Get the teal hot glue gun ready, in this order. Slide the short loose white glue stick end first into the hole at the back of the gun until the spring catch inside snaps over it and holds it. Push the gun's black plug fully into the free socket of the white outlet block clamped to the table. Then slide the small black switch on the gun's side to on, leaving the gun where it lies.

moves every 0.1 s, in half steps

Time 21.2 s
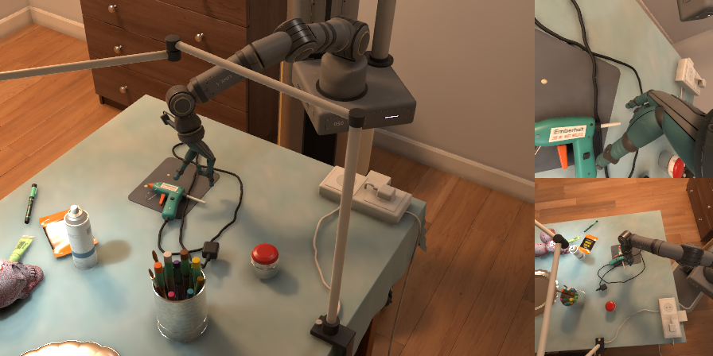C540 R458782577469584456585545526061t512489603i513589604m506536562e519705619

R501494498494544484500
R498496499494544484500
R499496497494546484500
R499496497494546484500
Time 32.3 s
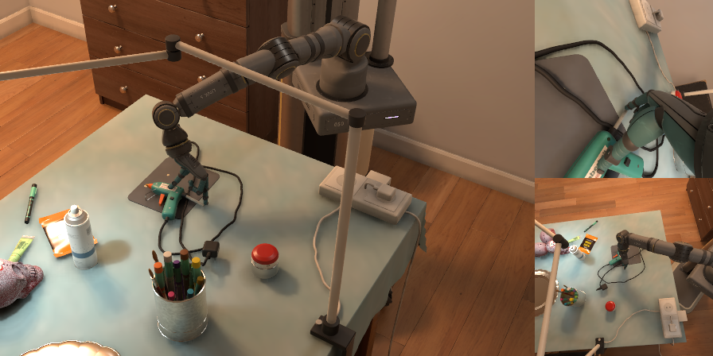C540 R455791575474595482591518464062t510487602i512586605m506536562e509721624

Rt511506502i500499500
Rt512508502
R499512504t512509502i500499500
Rt512510503
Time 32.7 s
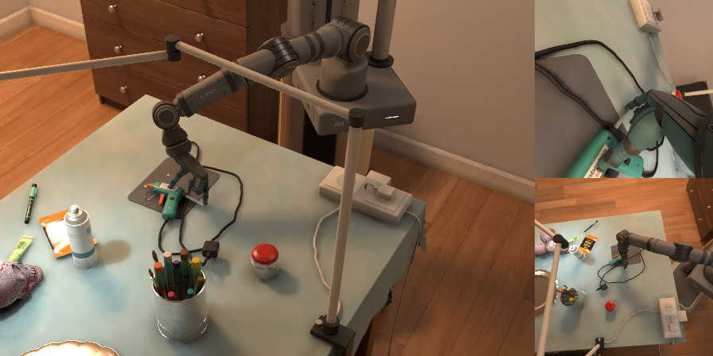C540 R455791575474595482591518464060t510488602i512585605m506536562e509721624

Rt513511503
Rt513511503
Rt513512503
Rt514513503
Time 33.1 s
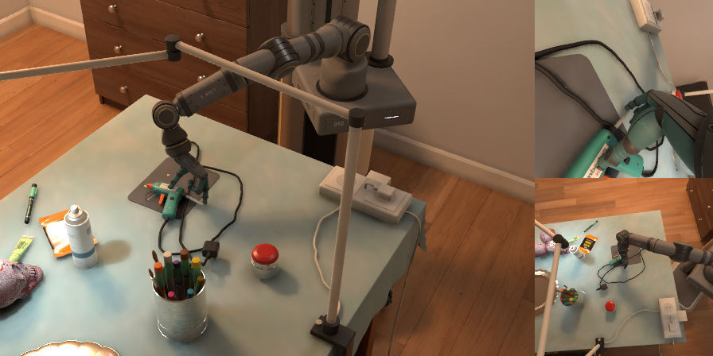C540 R455791575474595482591519464059t511489603i512585605m506536562e509721624

Rt514514503
Rt514515503
Rt514516503
hold
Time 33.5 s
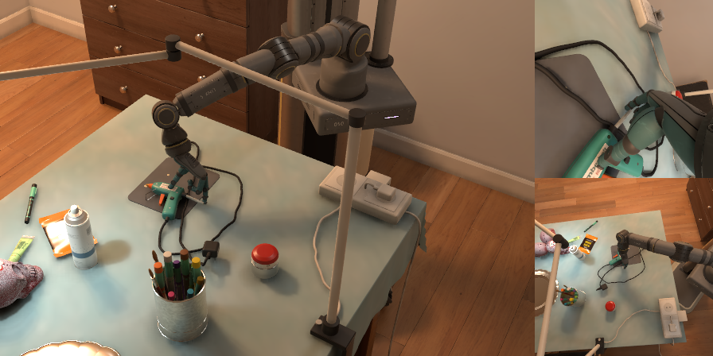C540 R455791575473595482591519464058t511490603i512585605m506536562e509721624

Rt515517503
Rt515518503
hold
Rt515519503
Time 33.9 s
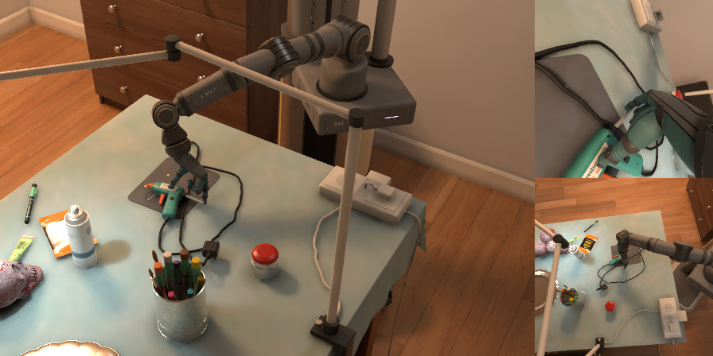C540 R454791575473595482591519464057t512491603i512585605m506536562e509721624

Rt515519503
Rt515520503
R504512505
R504508505t514521503
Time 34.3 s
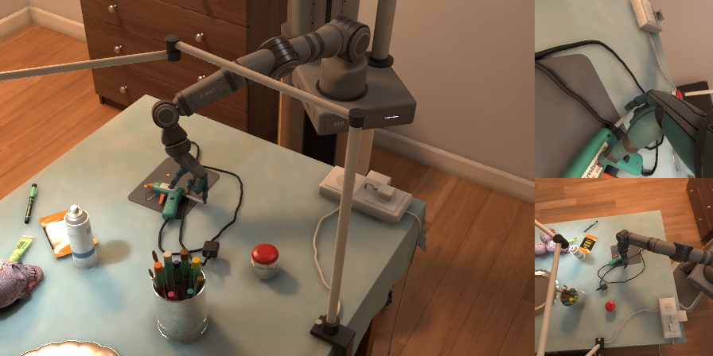C540 R454791575473595482591519464057t512492604i512585605m506536562e509721624

R504504508
R506498509t514520503
R508490510
R509480508
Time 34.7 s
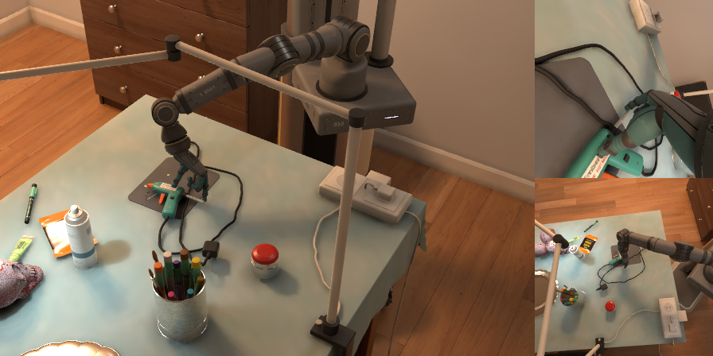C540 R454790576474595482591518464050t516498606i512585605m506536562e510719624

R510472507t507506501i500504499
R509462504t502498500
R511458502t492485498
R508460503t489484497
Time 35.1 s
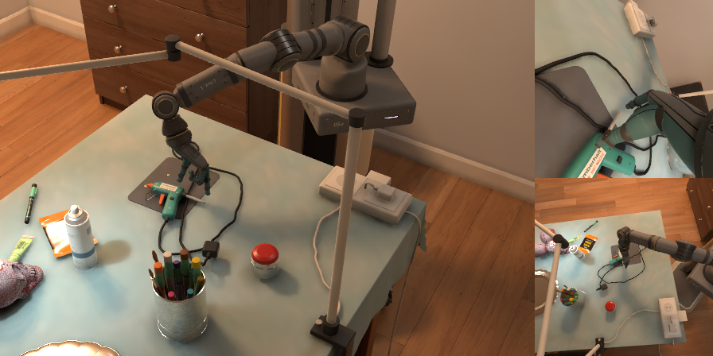C540 R456784577476595482592516463047t523503607i512589604m506536562e511714623

R508472503t490487497
Rt494492498
hold
hold
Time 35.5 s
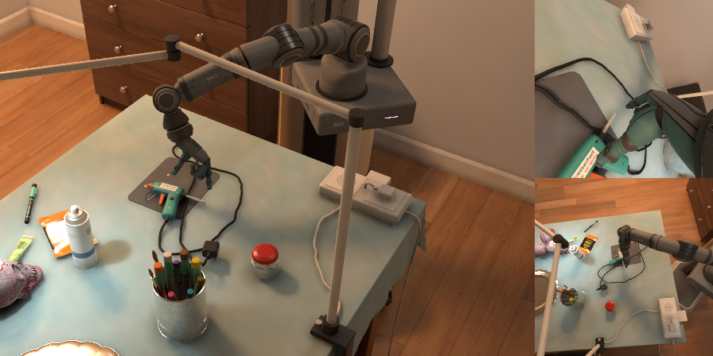C540 R457781577476595482592516463060t513490603i512589604m506536562e512712623

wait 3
Ri501500500
Rm499500505
Ri503500500m499502520
Ri504501500m498521537
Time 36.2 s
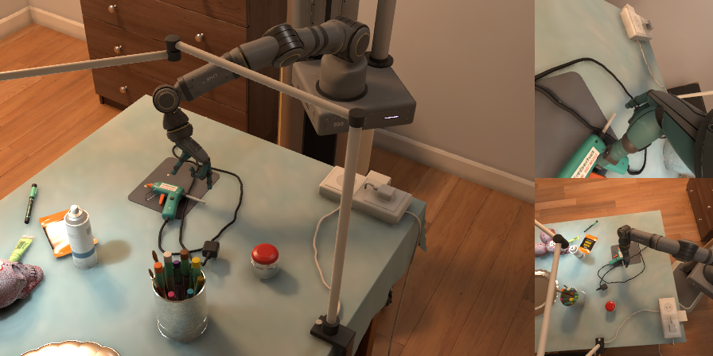C540 R457781577476595482592516463060t513489603i514589604m505536569e512712623

Ri504501500m498549536
Rm499550522
Rm500531506
Rm501514500
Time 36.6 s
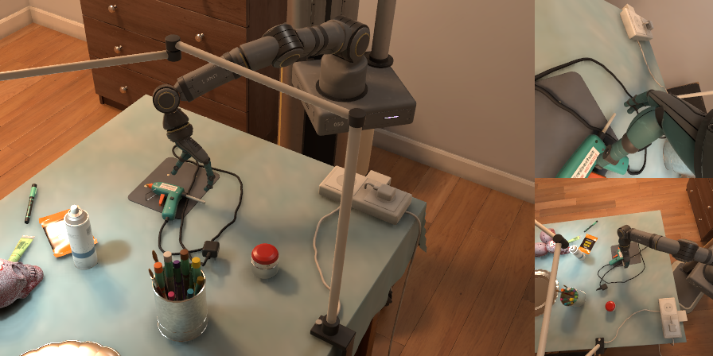C540 R457781577476595482592516463081t513489603i518590604m503586605e512712623

hold
Rm500503500
hold
R501500498
R500514493502498504500
R500532486504496508500
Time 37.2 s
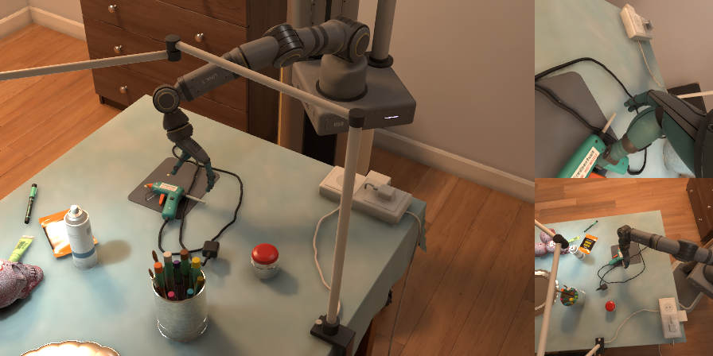C540 R457781577476595482592516463081t513489603i518590604m503589605e512712623

R501544481506496509500
R500546483504496508500
R498536489
R498528496
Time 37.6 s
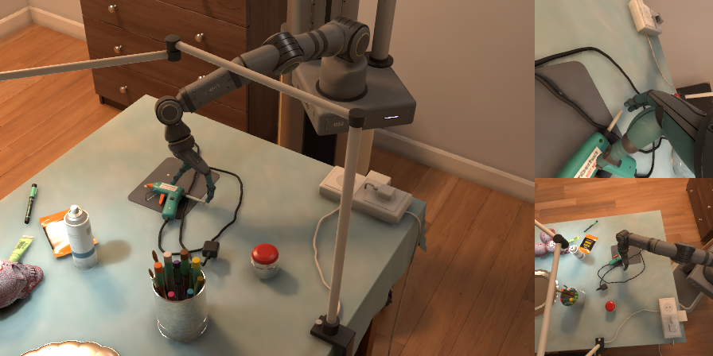C540 R456788575472595484592521466081t513489603i518590604m503589605e512717622

R497520501500500500500
R499516502499500497500
R499514504499500494500
R499514504497500493500
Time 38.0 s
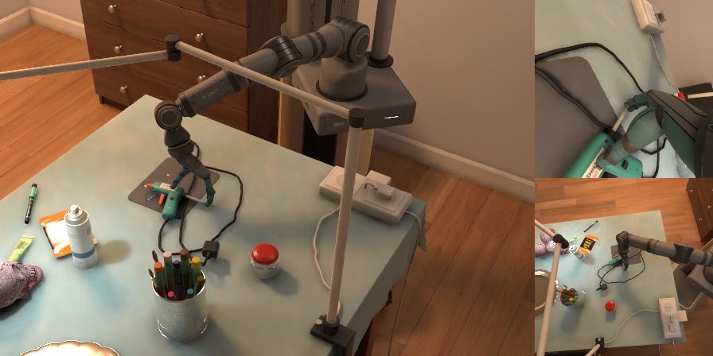C540 R456791575473595484592521466081t512489603i518590604m503589605e511719622

hold
hold
Rt503502501
Rt504503501
hold
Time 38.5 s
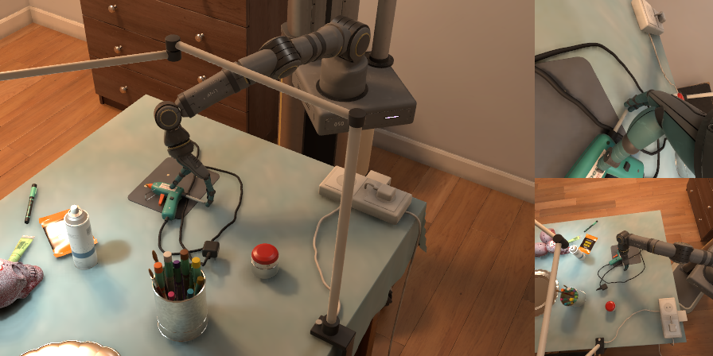C540 R456792575473595483592520466081t510487602i518590604m503589605e510720623

Rt505504502
hold
Rt505505502
Rt506505502
hold
Rt506505502
R501510503
hold
Rt506506502
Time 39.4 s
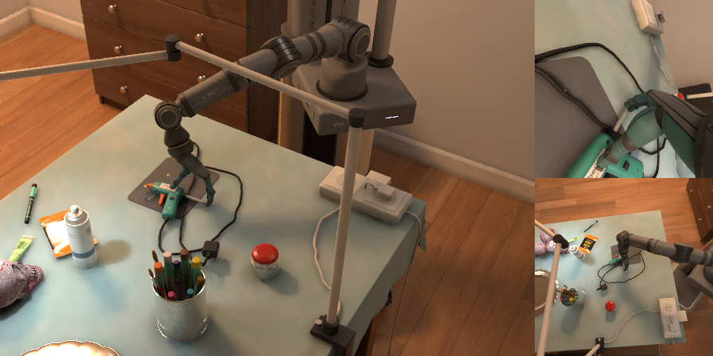C540 R456791575473595483592520466081t511488603i518590604m503589605e510720622

Rt503507503i500493502m500495500
R498510503t502506502
Rt502505502i500495501
R496510502t502506502m500497500
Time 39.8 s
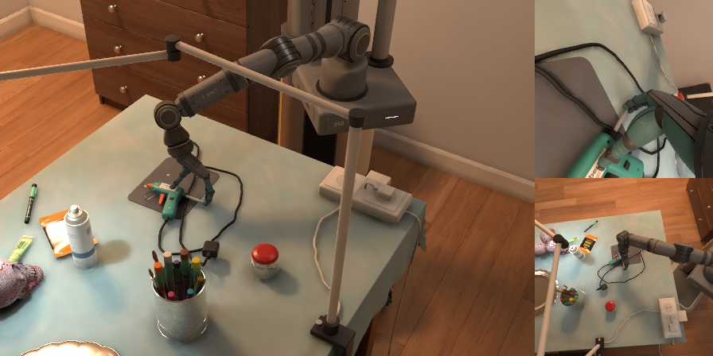C540 R456791575473595483592520466081t510489603i518583606m503585605e510720623

R496510502t502504501m501500500
Rt502508502i500496501m500498500
R496510502t503517504i500490502m500495500
Rt503525504i499486502m500492500
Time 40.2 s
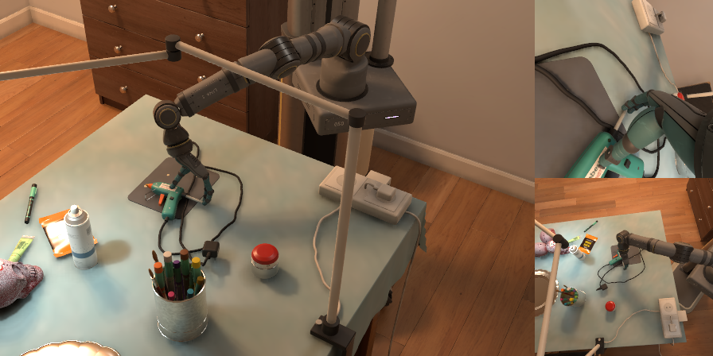C540 R455791576473595483592520466075t510492604i518578607m503583605e510720623

Rt503522504i500490501m500492500
Rt503502500i500508498m500502500
Rt504501500
Rt505501500
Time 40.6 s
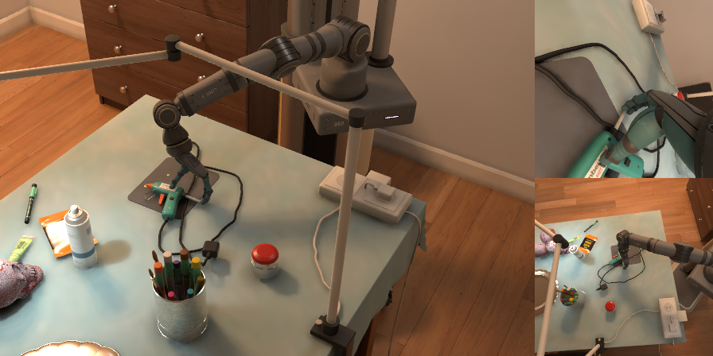C540 R455791576473595483592520466077t510492603i518581606m503582605e510720623

hold
Rt505505501
Rt506506501
Rt506507502
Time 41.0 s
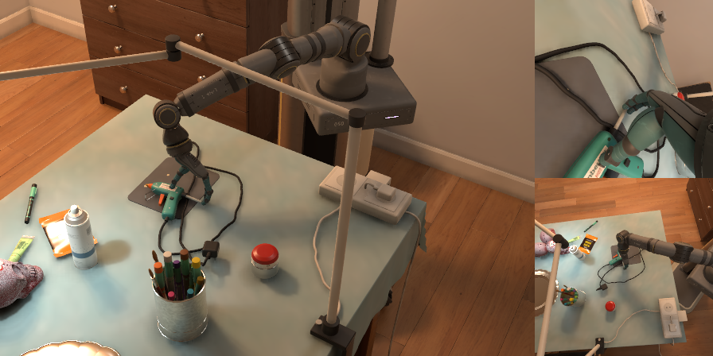C540 R455791575473595483592520466078t511492603i518583605m503583605e510720623

Rt506508502
Rt507508502
Rt507509502
Rt507510502
Rt508510502
R502508501t508511502
R502502501
R502496501t508512503
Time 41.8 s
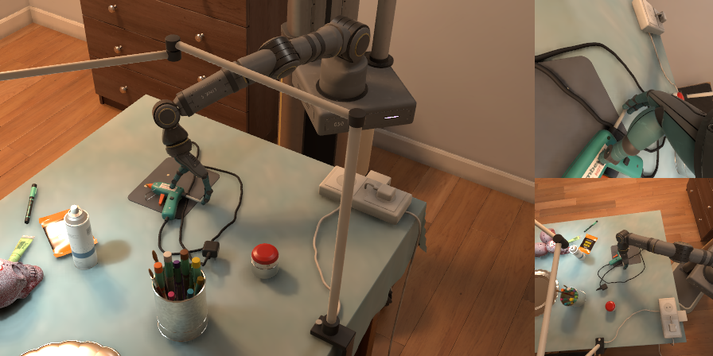C540 R455791575473595483592520466077t512494604i518583605m503583605e510720623

R502488501t508510503i500502500m500502500
R503480499t507504502i500506499m500507500
R503474499t505501501m500506500
R504470501t502497499
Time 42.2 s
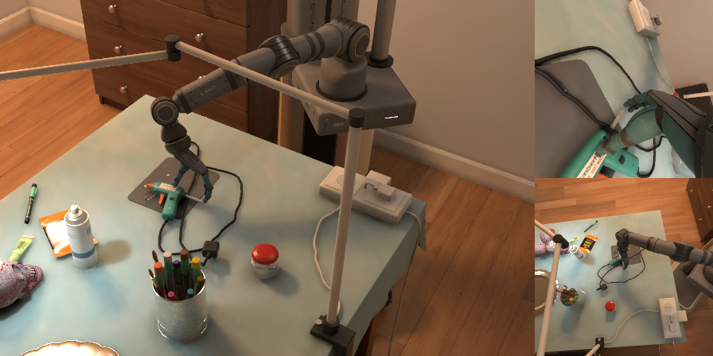C540 R455788575475595483592518466078t519498606i518589604m503589605e510719623

R506472502t496493498
Rt494493498
Rt495494498
hold
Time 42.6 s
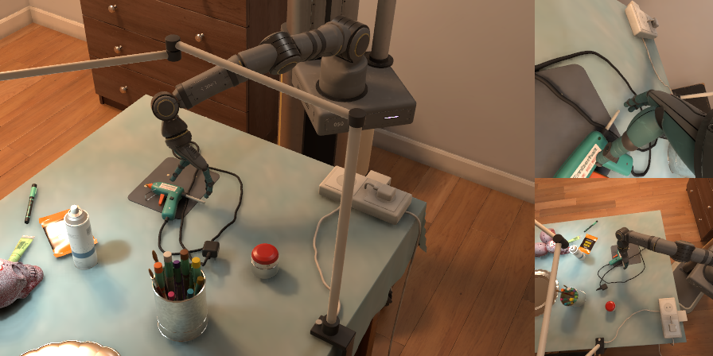C540 R456785576475595483592518466081t514491604i518589604m503589605e510717623

R501498498t499498499
hold
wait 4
Ri499500500m500489500
Ri497500500m500466492
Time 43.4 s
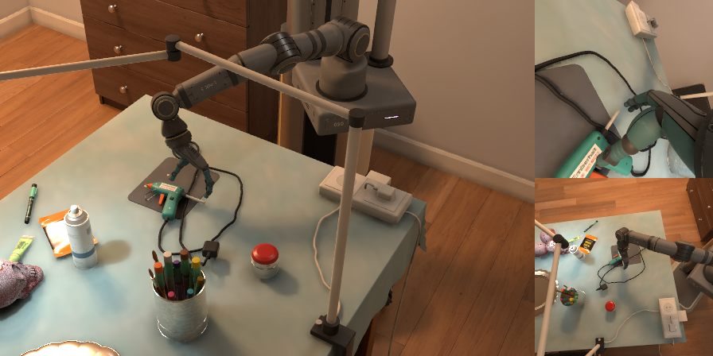C540 R456785576475595483592518466081t513489603i518589604m503587605e510717623

Ri496500500m501452473
Ri496500500m502461459
Rm502481466
Rm501495482
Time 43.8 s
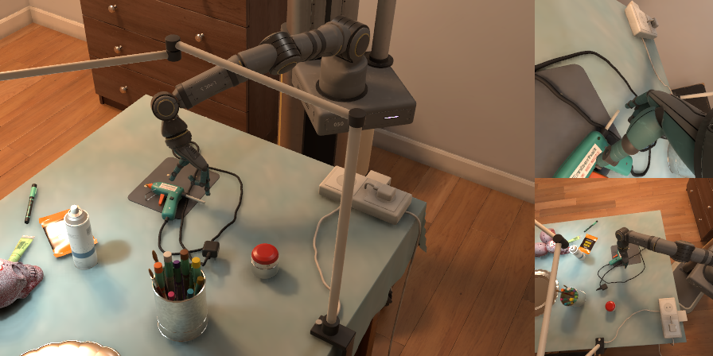C540 R456785576475595483592518466061t513489603i513589604m505537568e510717623

hold
hold
hold
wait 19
R501514496501502503500
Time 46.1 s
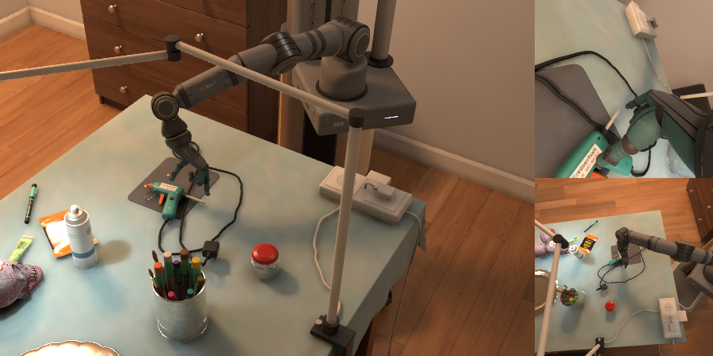C540 R456785576475595483592518466060t513489603i513588604m505536563e510717623

R503528492501504506500
R501534491
R502528494499502504500
R498520499497502501500
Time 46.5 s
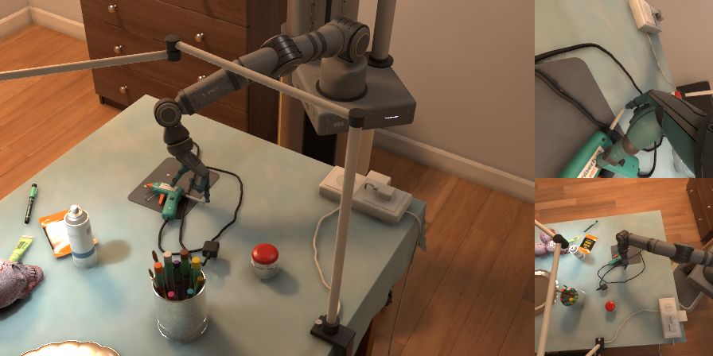C540 R456790574472595483591520465060t513489603i513588604m505536563e511718622

R499516502498500496500
R498516503497500493500
R499514504497500491500
hold
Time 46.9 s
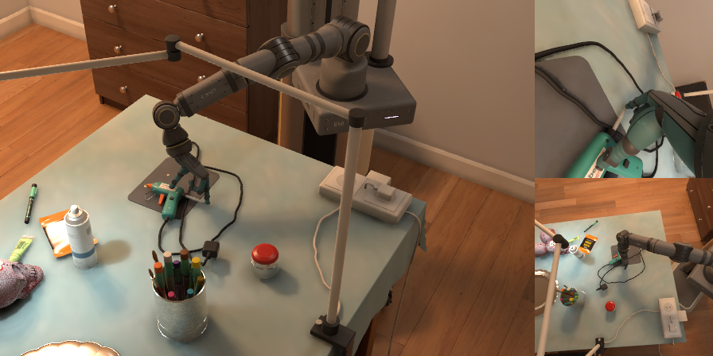C540 R456791575475595482592517464062t511488602i513588604m505536563e510720623

hold
R499512502t502502501
hold
Rt503504502
R499510502
Rt504505502
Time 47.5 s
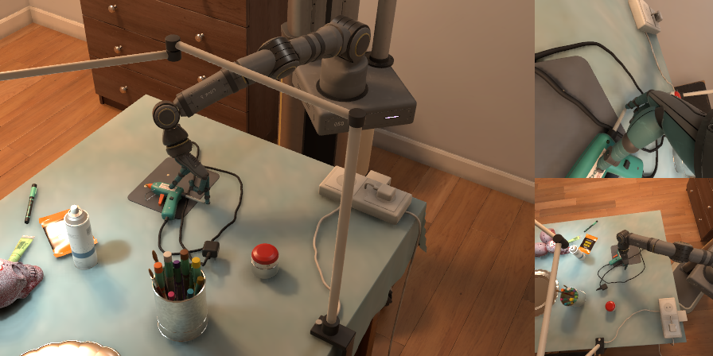C540 R456791575475595482592517464062t511488602i513588604m505536563e509721623

Rt505505502
hold
Rt505505502
Rt505505502
Rt505506502
R499512502t503507502i500495501
R499512502499500497500t502506502
R496514502
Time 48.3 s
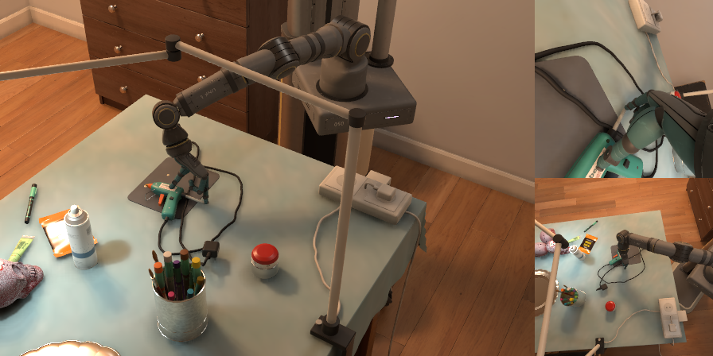C540 R455791575475595482592517464059t511488603i513584606m505536563e509721623

Rt502510501i500503499
R496512502t502512503i500497501m500500499
Rt502522504i500486502m500500497
Rt503533503i501474501
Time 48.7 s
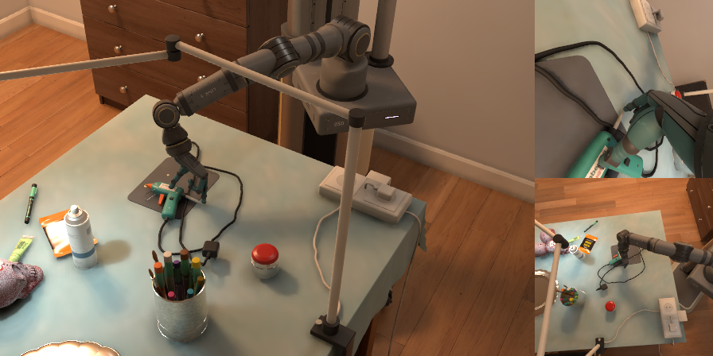C540 R455791575474595482591518464054t510491603i513579607m505536562e510720623

R500514500501498496500t503535502i501474500m500500497
Rm500500497
Rt504530500i501485499
Ri501491498m500500497
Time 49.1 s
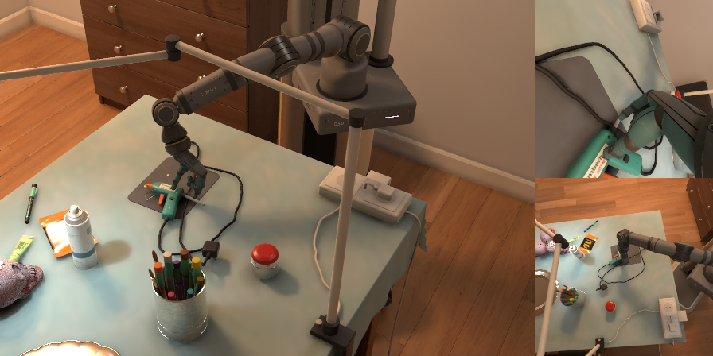C540 R454790576473595482591519464033t508501605i513557607m505536558e509720623

R504522498t505526499
Rm500500497
Rt506524498
Rm500500498
